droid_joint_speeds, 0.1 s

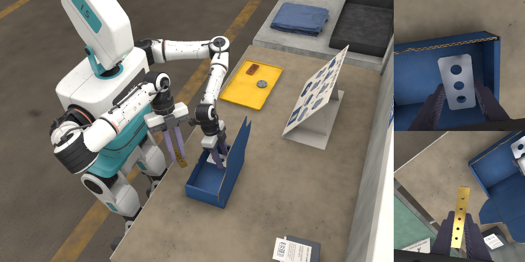R joints 126 31 -94 113 107 -101 119, 406 -148 321, 27 -21 -94, 64 77 1, 19. L joints 92 26 -106 108 72 -74 88, 464 79 60, 25 1 -97, -4 100 0, 56. Torso joints 358. Base. Camera 822 -729 1187, -34 59 -73, 90 43 -7

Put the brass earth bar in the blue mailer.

[0.09, -0.01, 0.06, -0.12, 0.09, -0.10, -0.09, 0.99, 0.13, -0.12, -0.31, -0.05, 0.03, 0.26, 0.13, 0.64, -0.060, 0.000, 0.000, 0.00]
